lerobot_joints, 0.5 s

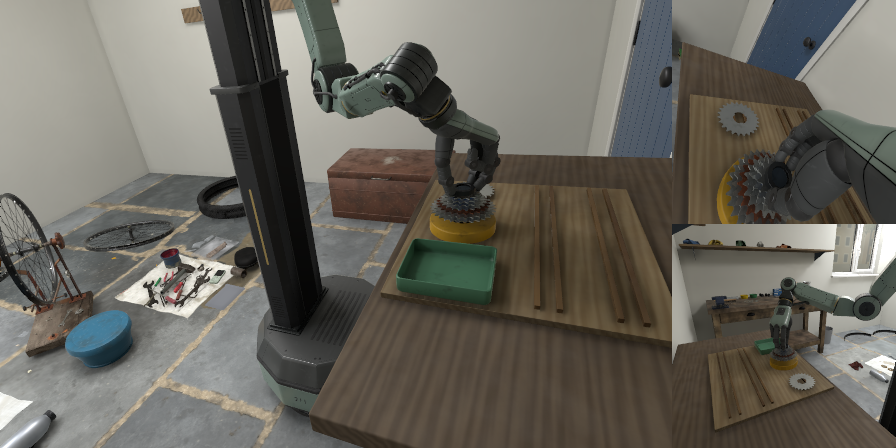R joints 47 24 84 39 -104 -80, 519 -293 961, 1 0 -100, 72 69 1, 37, tips 20 28 149, 31 84 150, 8 84 149, -14 51 68. Torso joints 766. Base. Camera 598 -1046 1298, -38 79 -48, 92 37 -12
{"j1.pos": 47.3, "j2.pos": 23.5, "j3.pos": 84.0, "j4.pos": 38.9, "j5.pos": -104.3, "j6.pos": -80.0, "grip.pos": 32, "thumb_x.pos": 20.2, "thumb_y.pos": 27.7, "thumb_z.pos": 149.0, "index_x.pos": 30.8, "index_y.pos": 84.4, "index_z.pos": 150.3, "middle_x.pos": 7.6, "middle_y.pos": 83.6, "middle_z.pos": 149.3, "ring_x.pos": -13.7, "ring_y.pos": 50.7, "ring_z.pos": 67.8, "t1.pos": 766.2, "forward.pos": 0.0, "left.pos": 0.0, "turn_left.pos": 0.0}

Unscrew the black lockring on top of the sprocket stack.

{"j1.pos": 45.4, "j2.pos": 30.6, "j3.pos": 72.4, "j4.pos": 38.0, "j5.pos": -113.6, "j6.pos": -99.2, "grip.pos": 20, "thumb_x.pos": 19.8, "thumb_y.pos": 39.8, "thumb_z.pos": 146.6, "index_x.pos": 30.2, "index_y.pos": 79.9, "index_z.pos": 149.5, "middle_x.pos": 7.7, "middle_y.pos": 80.1, "middle_z.pos": 148.6, "ring_x.pos": -13.7, "ring_y.pos": 50.8, "ring_z.pos": 67.7, "t1.pos": 766.2, "forward.pos": 0.0, "left.pos": 0.0, "turn_left.pos": 0.0}
